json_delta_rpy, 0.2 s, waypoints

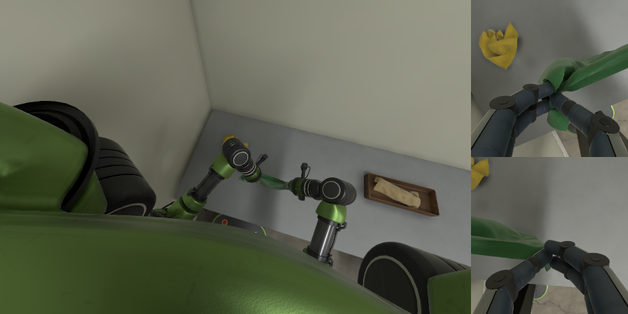R 347 -158 1097, 34 0 -94, 21 -98 7, 0, tips 0 -5 146, 12 3 146, -12 6 147. L 344 31 1093, 30 1 -95, -53 -83 -17, 0, tips 0 9 145, 12 -4 147, -12 -4 146. Base. Head 18 66. Camera 88 18 1804, 39 13 -91, 30 -95 0

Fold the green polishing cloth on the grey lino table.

{"right": {"position": {"x": 0.1, "y": -0.3, "z": 0.0}, "thumb": {"thumb_x": 0.0, "thumb_y": 9.5, "thumb_z": -4.4}, "index": {"index_x": 0.0, "index_y": -4.5, "index_z": -2.0}, "middle": {"middle_x": 0.0, "middle_y": -8.6, "middle_z": -3.6}}, "left": {"position": {"x": 0.0, "y": 0.2, "z": 0.1}, "thumb": {"thumb_x": 0.0, "thumb_y": -8.6, "thumb_z": -3.5}, "index": {"index_x": 0.0, "index_y": 7.5, "index_z": -3.1}, "middle": {"middle_x": 0.0, "middle_y": 5.9, "middle_z": -2.6}}, "base": {"forward": -0.1, "left": -0.1, "turn_left": 0.0}}
